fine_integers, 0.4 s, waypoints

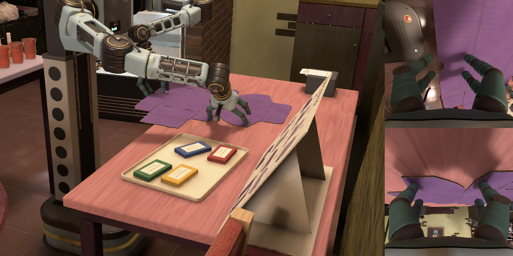R 599 -132 806, -1 67 -74, -100 0 1, 109, tips 17 -63 131, 19 62 131, -19 62 131, -19 -62 131. L 268 5 796, 33 0 -95, 95 0 33, 55, tips 19 36 131, 19 -35 131, -19 -35 131, -19 35 131. Base. Camera 1004 -1540 1366, -33 86 -39, 93 37 3
59890,-13232,80638,-17940,17944,7020,10852,1710,-6295,13076,1857,6177,13067,-1857,6188,13125,-1857,-6221,13113,26831,504,79610,20391,20476,3469,5487,1888,3563,13111,1857,-3544,13098,-1857,-3522,13100,-1857,3514,13092,0,0,0

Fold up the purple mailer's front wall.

59772,-13168,79452,-18025,17881,7017,10699,1970,-6099,13176,1857,6251,13087,-1857,6165,13114,-1857,-6165,13107,28626,489,79249,20258,20465,3587,5544,1888,3604,13107,1857,-3591,13098,-1857,-3583,13100,-1857,3577,13092,20,-7,0
